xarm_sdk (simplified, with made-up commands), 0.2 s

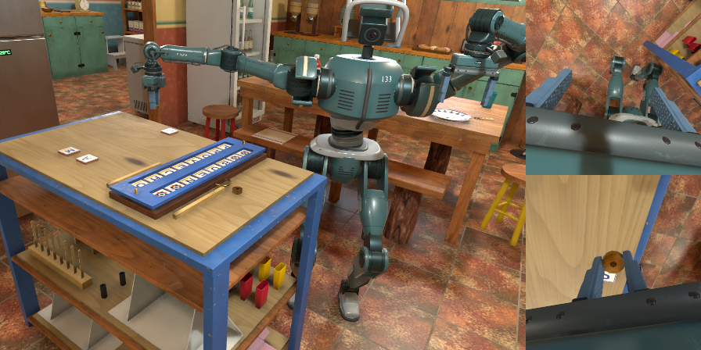R -7 -790 108, 1 0 -100, -100 8 -1, 27. L 349 227 310, 0 0 -100, 0 -100 0, 110. Base. Camera 1471 -278 557, -90 -4 -43, -7 100 7
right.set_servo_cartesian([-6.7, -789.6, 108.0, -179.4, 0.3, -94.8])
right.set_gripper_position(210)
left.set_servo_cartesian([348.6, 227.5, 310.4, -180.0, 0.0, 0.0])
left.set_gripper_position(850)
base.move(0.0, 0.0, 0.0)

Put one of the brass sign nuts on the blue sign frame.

right.set_servo_cartesian([-7.0, -789.0, 109.0, -179.4, 0.2, -94.9])
right.set_gripper_position(136)
left.set_servo_cartesian([348.7, 228.3, 310.2, -180.0, 0.0, 0.0])
base.move(3.2, 10.0, -1.8)
